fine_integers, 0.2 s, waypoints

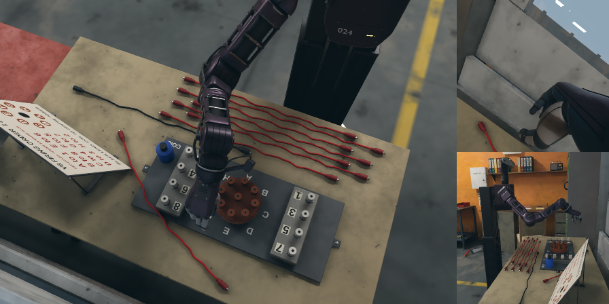R 631 -260 275, 22 8 -97, 96 -17 20, 16, tips 12 19 104, 12 59 105, 6 36 62, -8 34 55, -18 33 50. Base. Camera 854 -160 1178, -40 -10 -91, -22 98 -1
63147,-25972,27493,23190,19719,3415,1559,1234,1941,10406,1226,5871,10493,553,3649,6245,-833,3381,5511,-1818,3286,4982,0,0,0

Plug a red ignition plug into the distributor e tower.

65175,-25917,27456,25445,18619,5528,1564,1224,1955,10405,1205,5883,10489,549,3648,6253,-833,3381,5522,-1781,3296,4945,6,8,1
